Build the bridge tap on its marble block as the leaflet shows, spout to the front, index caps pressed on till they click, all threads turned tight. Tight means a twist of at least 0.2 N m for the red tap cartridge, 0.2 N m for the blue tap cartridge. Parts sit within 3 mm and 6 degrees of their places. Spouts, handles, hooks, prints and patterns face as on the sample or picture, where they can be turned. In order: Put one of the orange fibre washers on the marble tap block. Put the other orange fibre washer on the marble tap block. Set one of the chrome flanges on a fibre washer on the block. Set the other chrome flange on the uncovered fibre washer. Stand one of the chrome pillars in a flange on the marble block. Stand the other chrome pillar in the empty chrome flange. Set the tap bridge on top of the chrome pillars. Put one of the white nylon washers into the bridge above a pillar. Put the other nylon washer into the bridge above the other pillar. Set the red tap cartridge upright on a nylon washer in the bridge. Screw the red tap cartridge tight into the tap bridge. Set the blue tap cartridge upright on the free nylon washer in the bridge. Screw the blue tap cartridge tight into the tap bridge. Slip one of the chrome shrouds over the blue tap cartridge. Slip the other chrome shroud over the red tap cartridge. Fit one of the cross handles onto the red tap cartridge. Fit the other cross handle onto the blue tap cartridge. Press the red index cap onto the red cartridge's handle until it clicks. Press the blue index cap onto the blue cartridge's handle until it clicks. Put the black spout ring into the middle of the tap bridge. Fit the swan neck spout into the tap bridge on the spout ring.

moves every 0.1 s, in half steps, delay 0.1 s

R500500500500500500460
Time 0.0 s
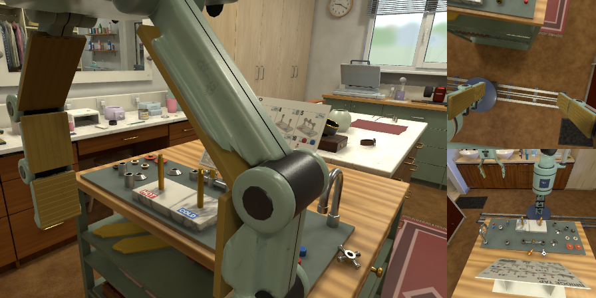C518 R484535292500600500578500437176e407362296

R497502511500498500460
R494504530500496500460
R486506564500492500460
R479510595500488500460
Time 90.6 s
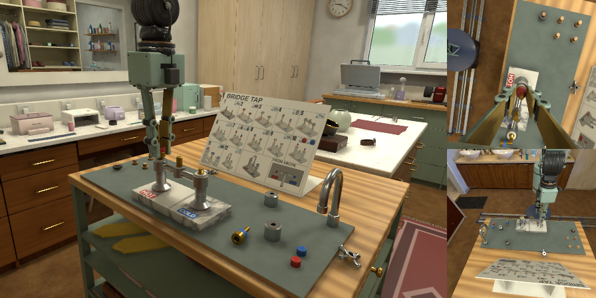C518 R459560439500600500558500581026e403387384

R500502500500568500500
R500502500500584500500
R500502500500584500500
R500502500500584500500
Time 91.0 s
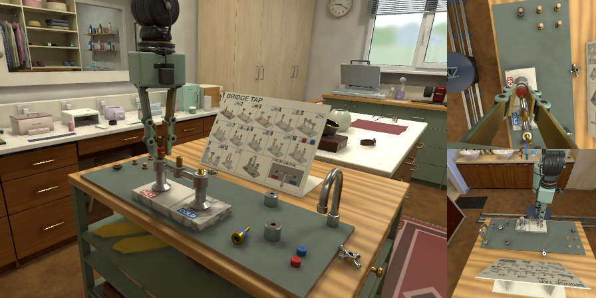C518 R459560439500600500585500552026e403387384

R500502500501582501500
R500502500500584500500
R499502499500584500500
R500502500500584500500
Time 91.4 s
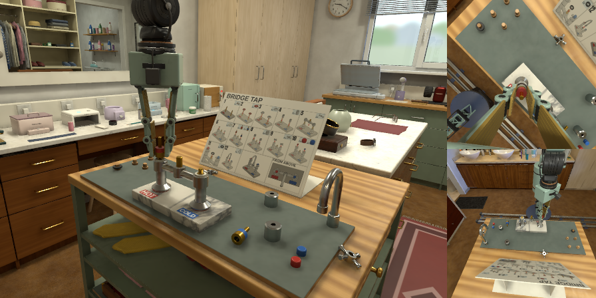C518 R459560439500600500600500493026e403387384

R499502499501584501500
R500502500500582500500
R499502499500582500500
R499502499501584501500
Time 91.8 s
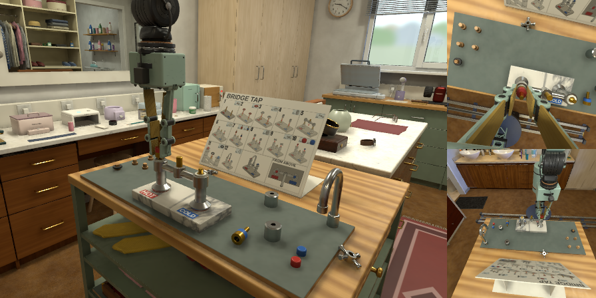C518 R459560439501600500577500436026e403387384

R499502499501584501500
R500502500499584501500
R500502500499584501500
R499502499501584501500
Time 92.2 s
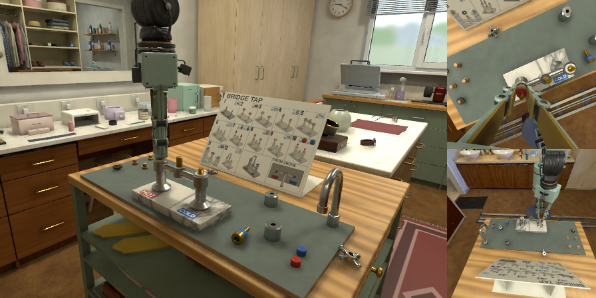C518 R459560439500600500525500403026e404387384

R499502499501584499500
R499502499500582500500
R500502500500582500500
R500502500501584501500
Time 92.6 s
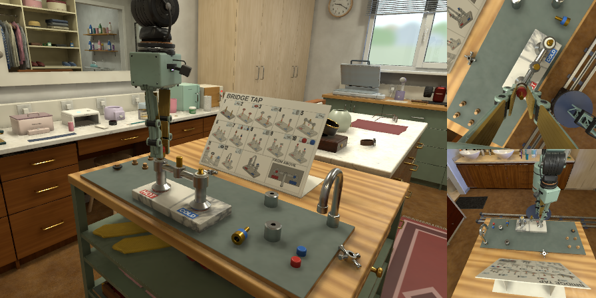C518 R459560439501600500471500404026e403387384

R500502500501584501500
R500502500500584500500
R500502500500584500500
R500502500500584500500
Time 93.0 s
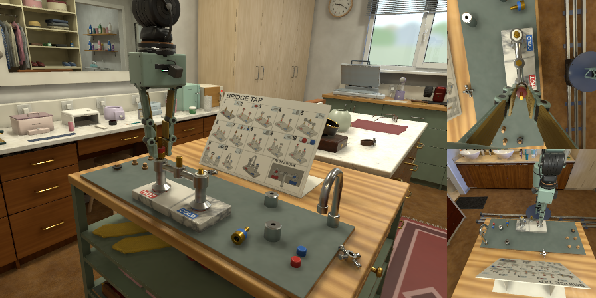C518 R459560439500600500416500445026e404387384

R500502500501582501500
R500502500500584500500
R500502500500584500500
R500502500500584500500
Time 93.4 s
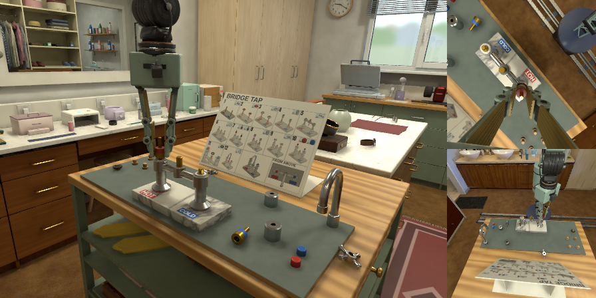C518 R459560439500600500400500504026e404387384

R500502500500578500511
R500502500500550500500
hold
hold
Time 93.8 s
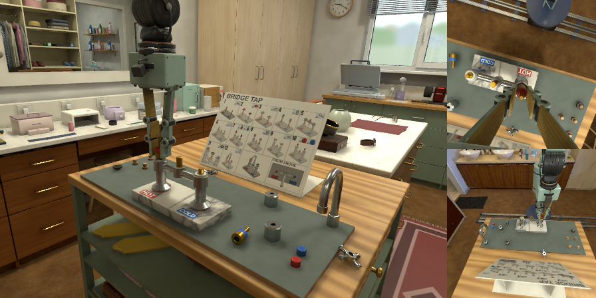C518 R459560439500600500416500554029e404387384

R500500500500492500500
R500500500500466500500
R500500500500436500500
R500500500500420500500
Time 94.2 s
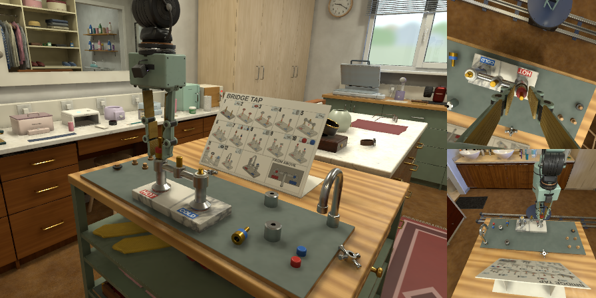C518 R459560439500600500411500545037e404387384

R500500500500416500500
R500500500500416500500
R500500500500418500500
R500500500500418500500
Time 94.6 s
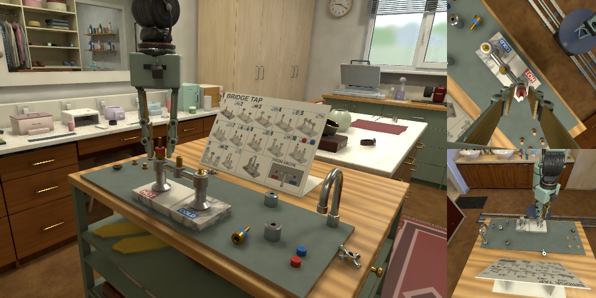C518 R459561439500600500401500486037e404387384

R500500500500418500500
R500500500500418500500
R500500500500418500500
R500500500500418500500
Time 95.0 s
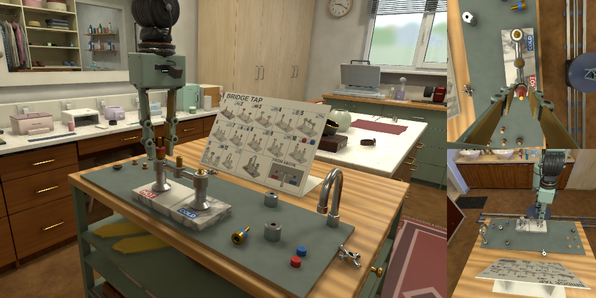C518 R459560439500600500422500438037e404387384

R500500500500418500500
R500500500500418500500
R500500500500418500500
R500500500500418500500
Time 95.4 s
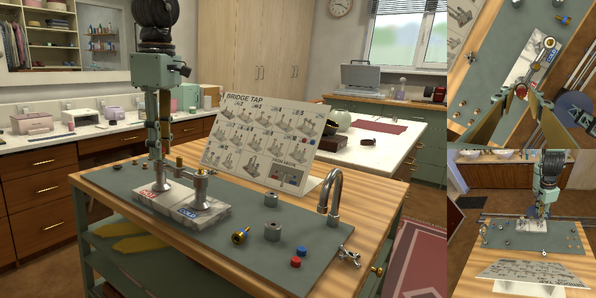C518 R459560439500600500479500402037e404387384

R500500500500416500500
R500500500500418500500
R500500500500418500500
R500500500500418500500
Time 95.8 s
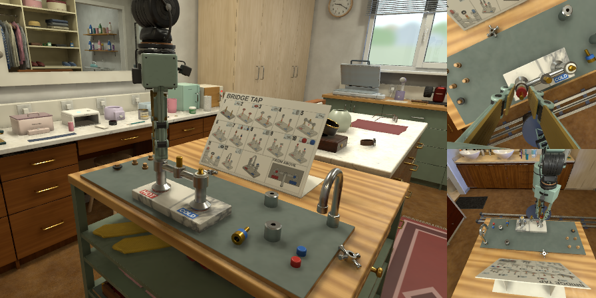C518 R459561439500600500532500405037e404387384

R500500500500418500500
R500500500500418500500
R500500500500418500500
R500500500500416500500
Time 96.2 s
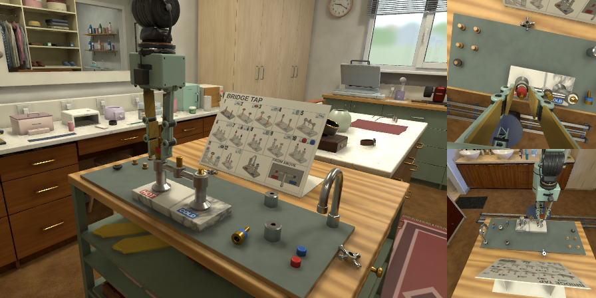C518 R459560439500600500585500447037e404387384

R500500500499418499500
R500500500499418499500
R500500500500418500500
R500500500500418500500
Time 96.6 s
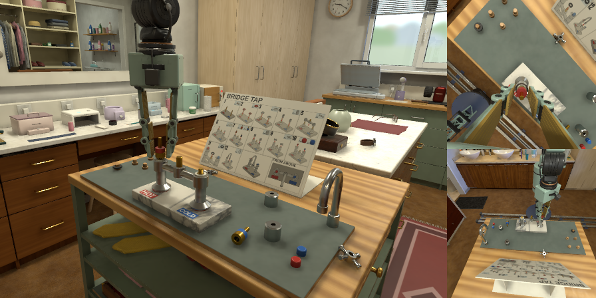C518 R459560439500600500600500498037e404387384

R500500500500418500500
R500500500500418500500
R501500499500418500500
R500500500500418500500
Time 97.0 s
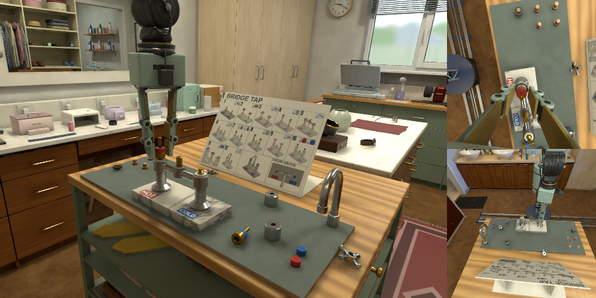C518 R459560439500600500578500562037e404387384

R500500500500418500500
R500500500500418500500
R500500500500418500500
R500500500500418500500
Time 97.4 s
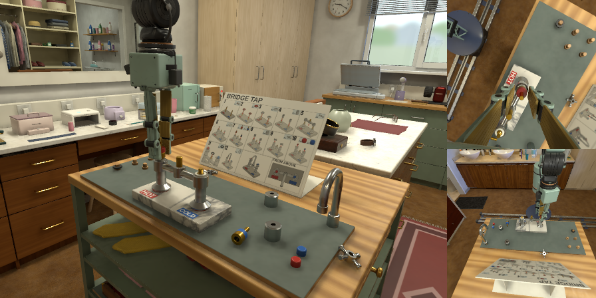C518 R459560439500600500528500596037e404387384

R500500500500418500500
R500500500500438500500
R500500500500472500500
hold
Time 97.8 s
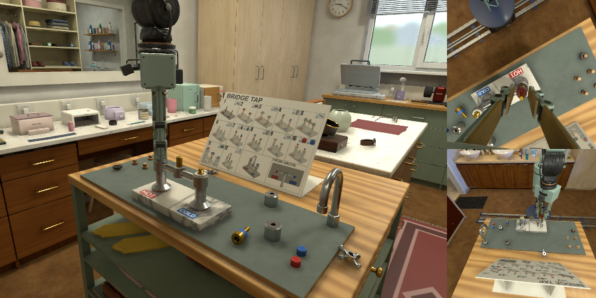C518 R459560439500600500473500596037e404387384

R500500500500500500479
hold
hold
hold
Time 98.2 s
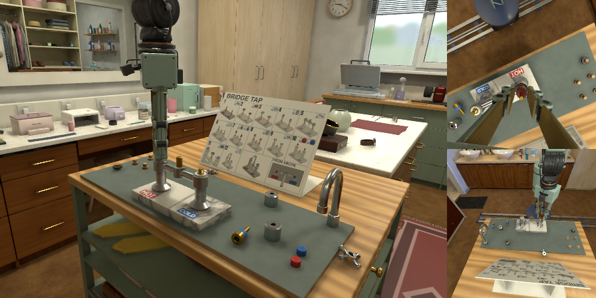C518 R459560439500600500470500595027e404387384

hold
hold
hold
R500500500500536500500
R500500500500570500500
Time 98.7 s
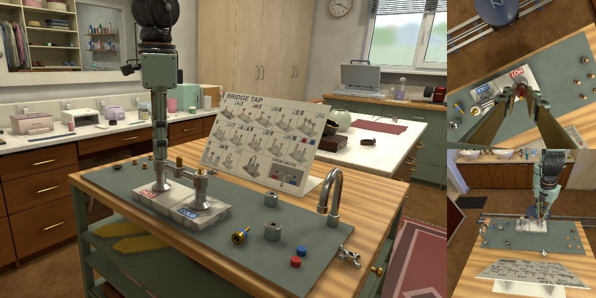C518 R459560439500600500470500595026e404387384

R500500500500582500500
R500500500500582500500
R500500500500582500500
R500500500500582500500
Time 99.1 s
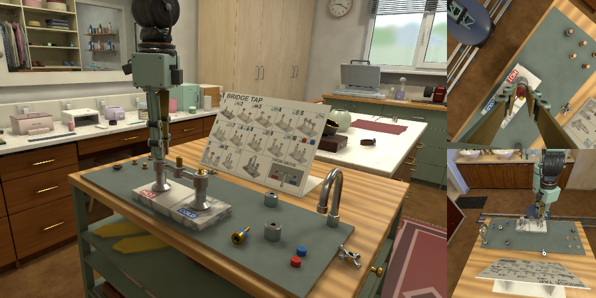C518 R459560439500600500525500597026e404387384

R500500500500582500500
R500500500500582500500
R500500500500584500500
R500500500500582500500
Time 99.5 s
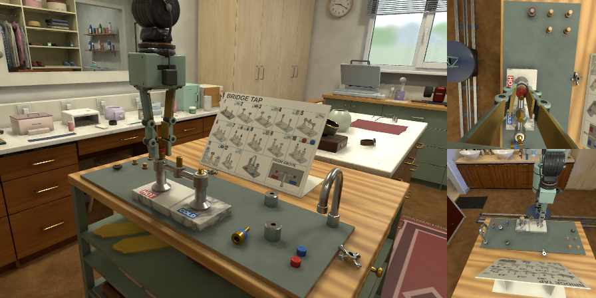C518 R459561439500600500576500565026e404387384

R500500500500582500500
R499500499500582500500
R499500499500582500500
R499500499500582500500
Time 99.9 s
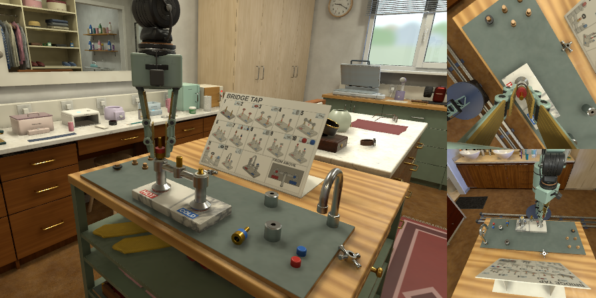C518 R459561439500600500600500509026e404387384

R499500499500584500500
R499500499500582500500
R499500499500582500500
R499500499500582500500
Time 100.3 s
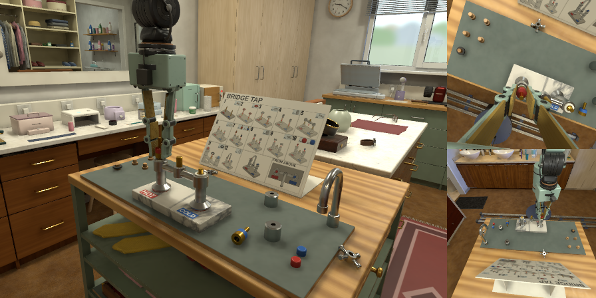C518 R459561439500600500587500450026e404387384

R499500499500582500500
R499500499500582500500
R499500499500584500500
R499500499500584500500
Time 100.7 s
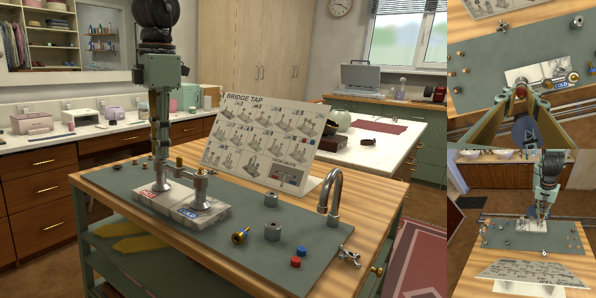C518 R459561439500600500542500409026e404387384

R499500499500582500500
R499500499500582500500
R500500500500582500500
R500500500500582500500
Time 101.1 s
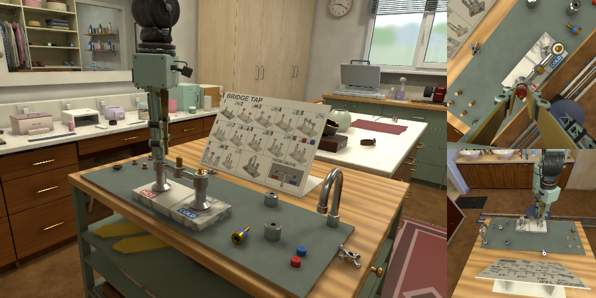C518 R459561439500600500482500402026e404387384

R500500500500582500500
R500500500500582500500
R500500500500582500500
R500500500500582500500
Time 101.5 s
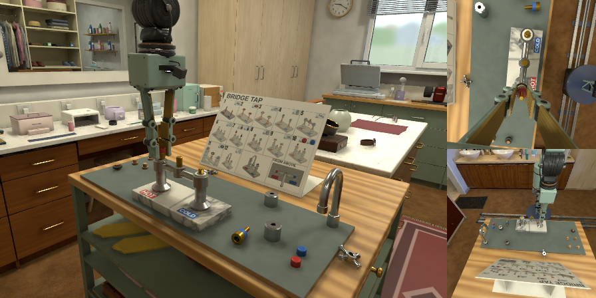C518 R459561439500600500429500430026e404387384

R500500500500582500500
R500500500500584500500
R500500500500584500500
R500500500500582500500
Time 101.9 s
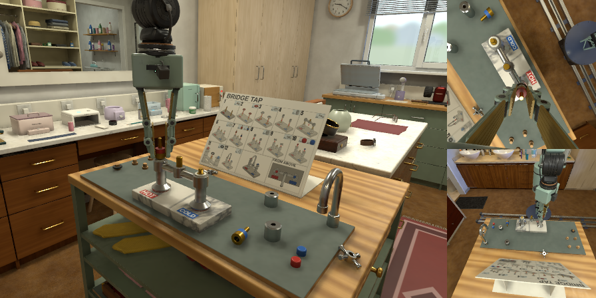C518 R459561439500600500401500484026e404387384

R500500500500582500500
R500500500500582500511
R500500500500562500500
R500500500500528500500
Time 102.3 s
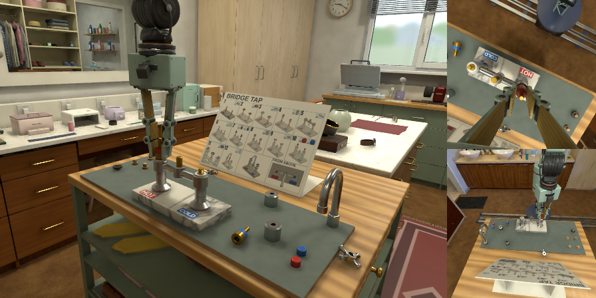C518 R459561439500600500410500544026e404387384

hold
hold
R500500500500478500500
R500500500500446500500
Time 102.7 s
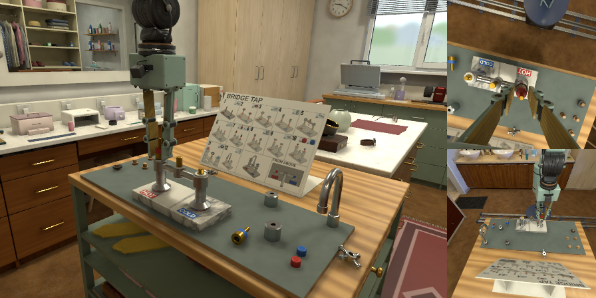C518 R459561439500600500417500555037e404387384

R500500500500424500500
R500500500500416500500
R500500500500416500500
R500500500500418500500
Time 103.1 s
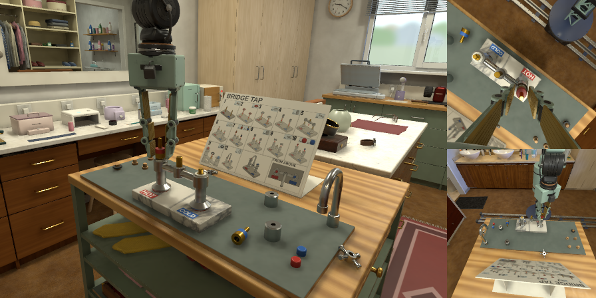C518 R459561439500600500400500509037e404387384

R500500500500418500500
R500500500500418500500
R500500500500418500500
R500500500500418500500
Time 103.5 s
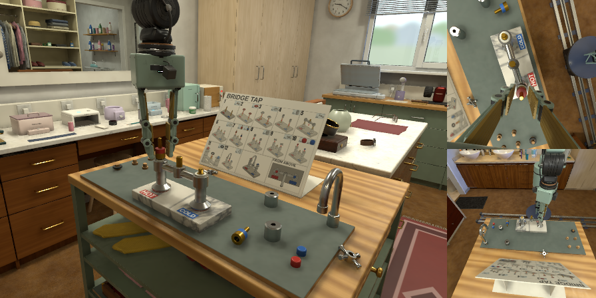C518 R459561439500600500413500450037e404387384

R500500500500418500500
R500500500500418500500
R500500500500418500500
R500500500500418500500
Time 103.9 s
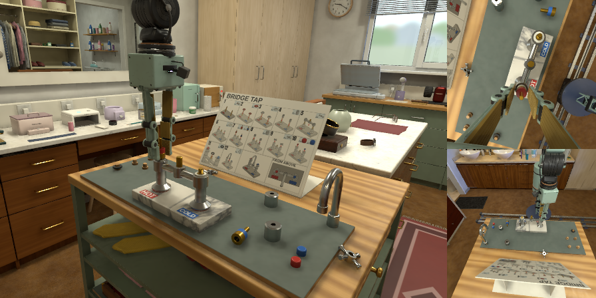C518 R459561439500600500458500409037e404387384

R500500500500418500500
R500500500500418500500
R500500500500418500500
R500500500500418500500
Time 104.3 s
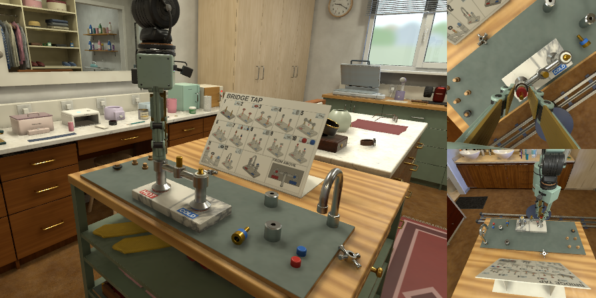C518 R459561439500600500518500402037e404387384

R500500500500418500500
R500500500500418500500
R500500500500418500500
R500500500500418500500
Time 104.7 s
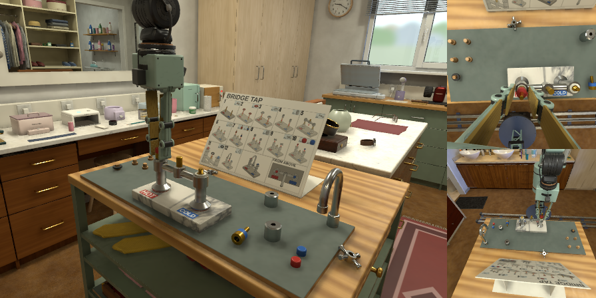C518 R459561439500600500571500430037e404387384

R500500500499418499500
R500500500499418499500
R500500500500418500500
R501500499500418500500
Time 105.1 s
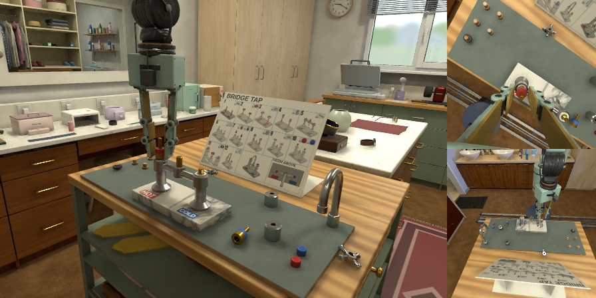C518 R459561439500600500599500484037e404387384

R500500500500418500500
R499500501500418500500
R500500500500418500500
R500500500500418500500
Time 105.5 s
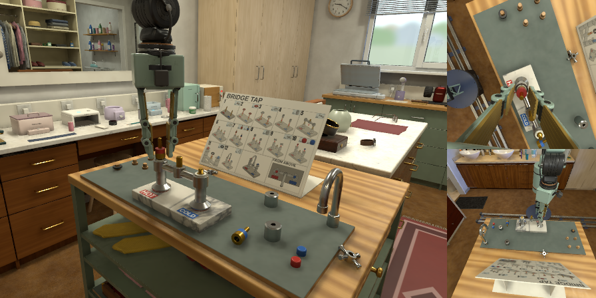C518 R459561439500600500590500543037e404387384

R500500500500418500500
R500500500500418500500
R500500500500418500500
R500500500500418500500
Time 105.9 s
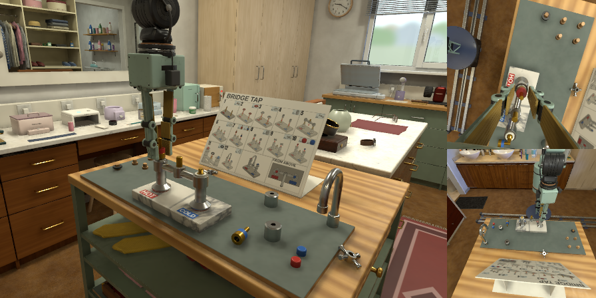C518 R459561439500600500549500587037e404387384

R500500500500418500500
R500500500500418500500
R500500500500428500500
R500500500500458500500
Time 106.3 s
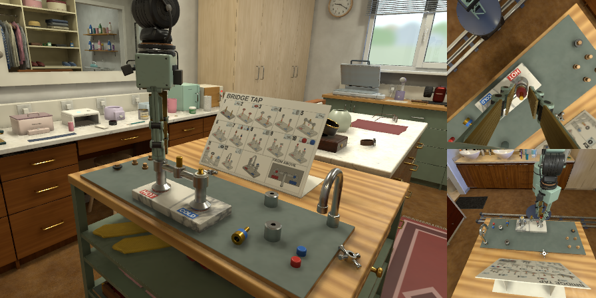C518 R459561439500600500490500599037e404387384

hold
hold
R500500500500502500479
hold
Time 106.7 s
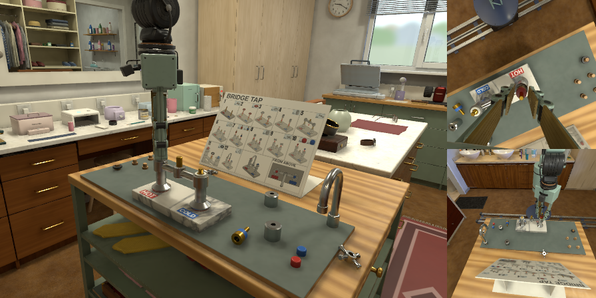C518 R459561439500600500471500596037e404387384

hold
hold
hold
hold
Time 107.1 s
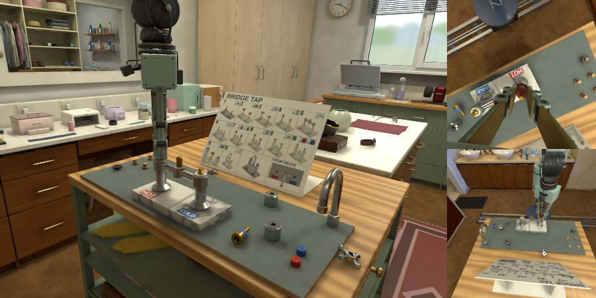C518 R459561439500600500472500596026e404387384

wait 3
R500500500500506500500
R500500500500534500500
R500500500500564500500
R500500500500580500500
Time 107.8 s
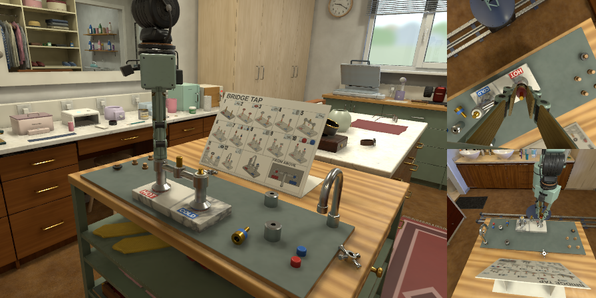C518 R459561439500600500482500598026e404387384

R500500500500582500500
R500500500500582500500
R500500500500582500500
R500500500500582500500
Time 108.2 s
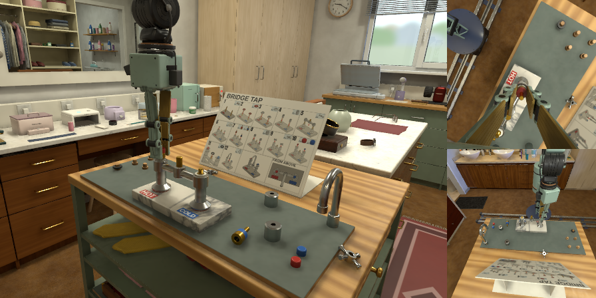C518 R459561439500600500540500592026e404387384

R500500500500582500500
R500500500500582500500
R500500500500582500500
R500500500500582500500
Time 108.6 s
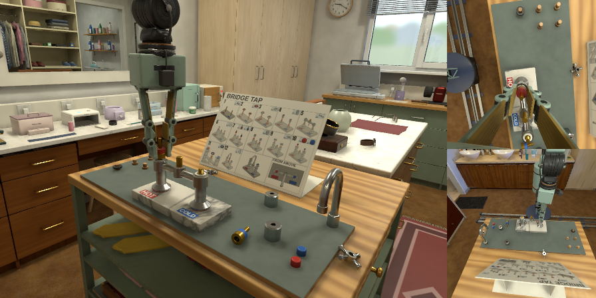C518 R459561439500600500586500552026e404387384

R499500499500582500500
R499500499500582500500
R499500499500584500500
R499500499500582500500
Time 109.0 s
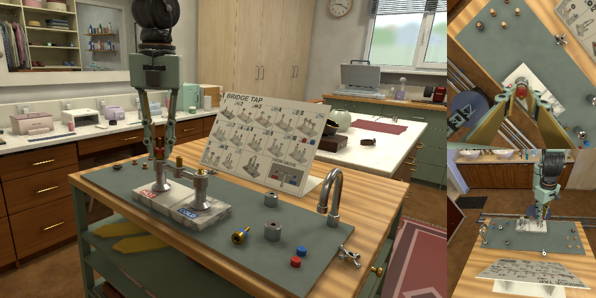C518 R459561439500600500600500494026e404387384

R499500499500582500500
R499500499500582500500
R499500499500582500500
R499500499500582500500
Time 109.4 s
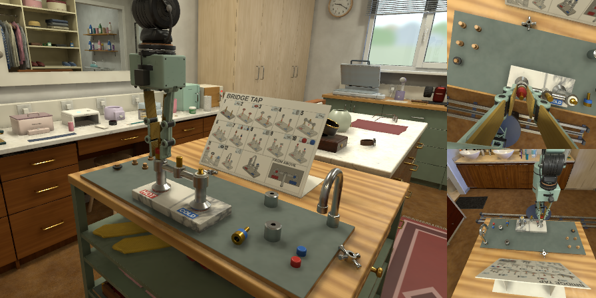C518 R459561439500600500578500437026e404387384

R499500499500582500500
R499500499500582500500
R499500499500582500500
R499500499500582500500
